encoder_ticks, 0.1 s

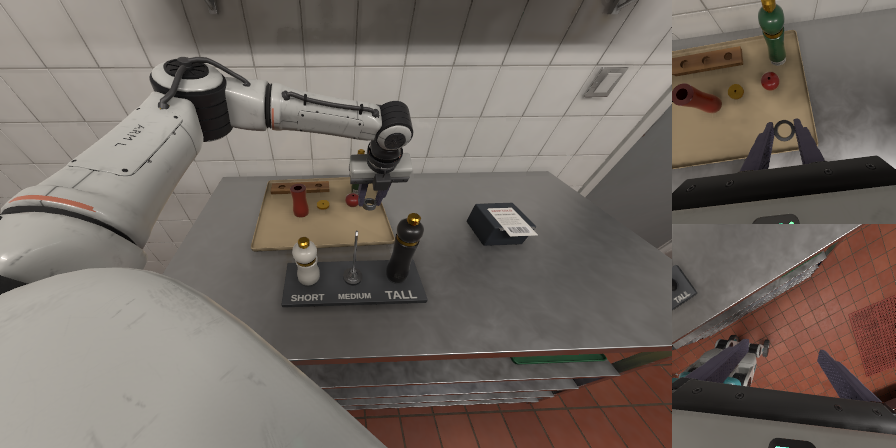R joints -21 126 41 98 -55 98 -150, 396 -351 324, 0 0 -100, 0 -100 0, 128. L joints 104 36 -110 87 78 -79 -88, 598 267 124, 32 25 -92, 63 -78 1, 37. Torso joints 390. Base. Head 36 43. Camera 137 49 504, 59 43 -68, 59 -81 0
1810,3478,2514,3167,1427,3167,343,128,3236,2461,796,3043,2938,1153,1044,37,390,0,0,2048,2456,2538

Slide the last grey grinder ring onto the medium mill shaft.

1811,3479,2514,3166,1428,3169,342,128,3291,2489,800,3159,2966,1099,1111,27,389,0,0,2048,2455,2538
